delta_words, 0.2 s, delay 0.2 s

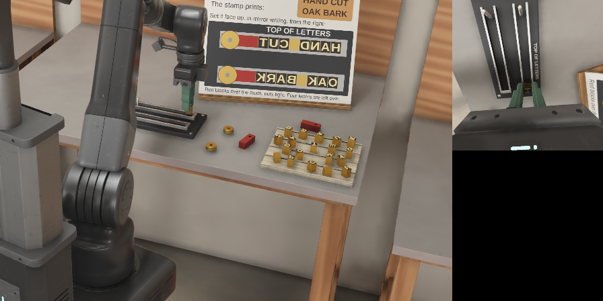R -34 900 1714, 0 100 0, 27 0 96, 17. Camera 1800, 4 52 86, 100 -7 0

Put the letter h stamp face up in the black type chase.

R right 3 down 12 close 6
